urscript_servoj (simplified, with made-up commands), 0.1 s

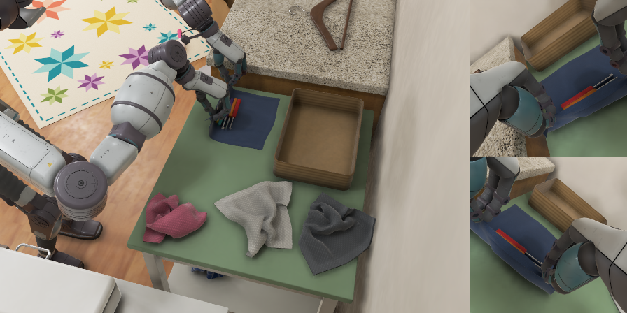R joints 97 18 -77 108 -146 91 -107, 690 143 76, 0 0 -100, 99 14 0, 0, tips 22 55 150, 30 67 153, 6 67 153. L joints 98 69 -78 118 51 -62 54, 700 312 76, -1 0 -100, -100 6 1, 0, tips 22 -53 151, 30 -68 154, 6 -65 152. Torso joints 402. Camera 1004 -855 1079, -16 63 -76, 97 23 -1
right: servoj([1.6844, 0.3158, -1.3498, 1.8837, -2.5469, 1.5923, -1.8625])
right: rq_move(255)
right: set_thumb([0.022, 0.055, 0.150])
right: set_index([0.030, 0.067, 0.153])
right: set_middle([0.006, 0.067, 0.153])
left: servoj([1.7105, 1.2117, -1.3595, 2.0646, 0.8855, -1.0739, 0.9342])
left: rq_move(255)
left: set_thumb([0.022, -0.053, 0.151])
left: set_index([0.030, -0.068, 0.154])
left: set_middle([0.006, -0.065, 0.152])
set_torso([0.402])

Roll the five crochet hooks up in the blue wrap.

right: servoj([1.6825, 0.3130, -1.3413, 1.8738, -2.5484, 1.5895, -1.8730])
right: set_thumb([0.024, 0.067, 0.145])
right: set_index([0.029, 0.056, 0.149])
right: set_middle([0.007, 0.063, 0.150])
left: servoj([1.7135, 1.2071, -1.3574, 2.0565, 0.8889, -1.0747, 0.9296])
left: set_thumb([0.024, -0.068, 0.145])
left: set_index([0.029, -0.056, 0.149])
left: set_middle([0.006, -0.063, 0.151])
